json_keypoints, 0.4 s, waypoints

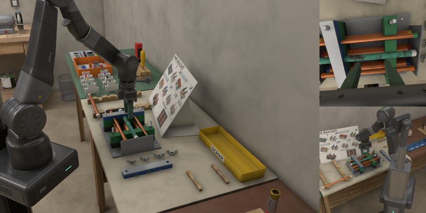R 263 359 130, 1 -1 -100, 72 -69 1, 49. Base. Camera 851 -603 724, -37 81 -45, 91 42 2
{"arm": {"points": [262.1, 359.3, 250.2, 237.9, 382.2, 129.9, 287.6, 334.9, 130.5]}, "base": [0.0, 0.0, 0.000]}

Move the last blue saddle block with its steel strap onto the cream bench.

{"arm": {"points": [204.6, 413.6, 239.9, 179.8, 437.1, 119.9, 229.5, 389.8, 120.0]}, "base": [-0.1, 0.1, 0.000]}
